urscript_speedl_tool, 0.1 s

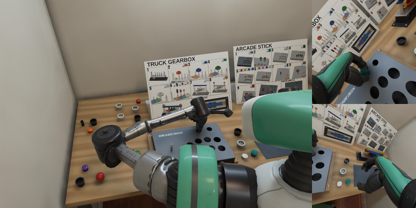R 388 612 620, 0 100 0, 33 0 94, 43, tips 15 18 124, 24 76 125, 6 76 125, -10 40 67, -22 39 60. L 174 718 718, 0 100 -1, -17 -1 -99, 16, tips 15 -31 124, 24 -61 125, 5 -62 125, -10 -43 56, -22 -41 51. Base. Camera 789, -1 63 78, 100 2 0

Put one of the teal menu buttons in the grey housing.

speedl(in_tool([0.000, 0.000, 0.000, 0.00, 0.00, 0.00]), a=5) # right
rq_move(140) # right
set_thumb([0.000, 0.000, 0.000]) # right
set_index([0.000, 0.000, 0.000]) # right
set_middle([0.000, 0.000, 0.000]) # right
set_ring([0.000, 0.000, 0.000]) # right
set_little([0.000, 0.000, 0.000]) # right
speedl(in_tool([-0.005, -0.006, 0.008, 0.00, 0.00, 0.00]), a=5) # left
rq_move(251) # left
set_thumb([0.000, 0.000, 0.000]) # left
set_index([0.000, 0.000, 0.000]) # left
set_middle([0.000, 0.000, 0.000]) # left
set_ring([0.000, 0.000, 0.000]) # left
set_little([0.000, 0.000, 0.000]) # left
set_base([0.000, 0.000, 0.00])
